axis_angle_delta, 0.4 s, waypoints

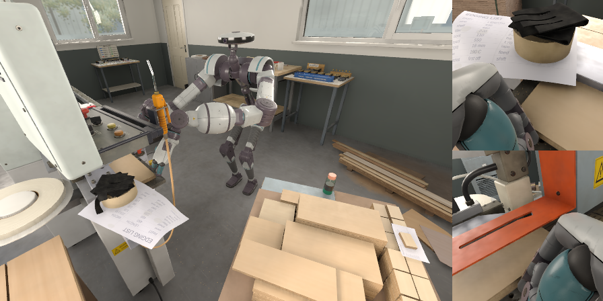R 972 -158 914, 56 36 -74, 51 -86 -3, 0, tips 30 54 100, 26 59 154, 8 55 93. L 1032 161 915, 20 -45 -87, -76 -63 15, 0, tips 29 -53 100, 27 -55 152, 9 -55 93. Base. Camera 1434 853 1461, -69 -50 -52, -58 82 -3

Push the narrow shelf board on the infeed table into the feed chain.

right position: 1.3 3.0 -0.2; rotation: -0.06 -0.42 -0.91 0.1; thumb: 0.0 0.0 0.0; index: -0.1 0.0 0.0; middle: 0.0 0.0 0.0
left position: 2.6 6.4 0.0; rotation: -0.07 -0.34 0.94 0.3; thumb: 0.0 -0.1 -0.1; index: -0.3 -1.6 0.5; middle: 0.0 0.1 0.1
base: 0.0 0.0 0.0
